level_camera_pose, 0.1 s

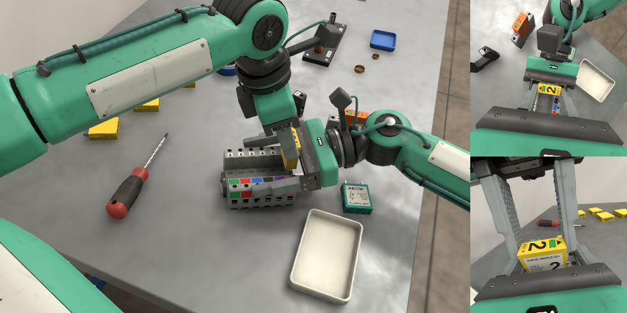R 52 489 430, -97 23 -11, -11 0 99, 90. L 96 432 436, 34 94 4, 12 0 -99, 44. Camera 544, 3 74 68, 100 -4 0
R513622357403523489489500599090 L524608359534594504512500401044

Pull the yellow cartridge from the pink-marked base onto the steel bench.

R513622358404524489489500599060 L524606359534594504512500401034
